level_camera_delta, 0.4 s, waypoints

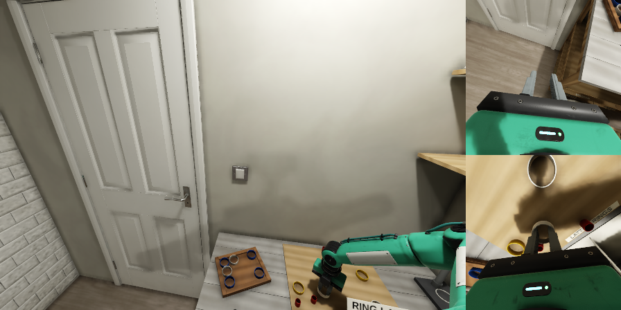R 393 791 459, 1 100 -1, 70 -1 -71, 20. L -329 740 176, -1 73 68, 100 1 1, 30. Base. Camera 1603, 0 35 94, 100 0 0

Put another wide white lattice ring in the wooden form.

R425470514500500500504 L499500500 B500500500
